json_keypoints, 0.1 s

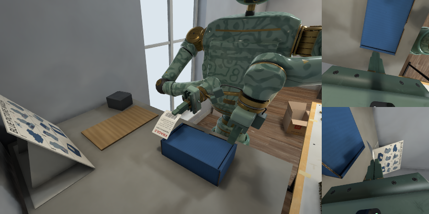R 463 -116 147, 90 -28 -32, 33 -2 95, 0. L 504 114 153, 3 -19 -98, -100 2 -3, 0. Base. Camera 916 191 474, -67 -57 -48, -62 78 -5
{"right": {"points": [354.5, -81.9, 185.0, 459.8, -115.9, 137.4, 466.3, -116.3, 156.5]}, "left": {"points": [500.7, 137.5, 270.4, 494.1, 114.6, 152.3, 514.0, 114.3, 153.0]}, "base": [0.0, 0.0, 0.000]}

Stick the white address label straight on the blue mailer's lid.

{"right": {"points": [349.3, -31.0, 185.7, 454.5, -65.0, 138.0, 461.1, -65.3, 157.0]}, "left": {"points": [500.4, 137.4, 270.5, 493.6, 114.4, 152.5, 513.9, 114.1, 153.1]}}
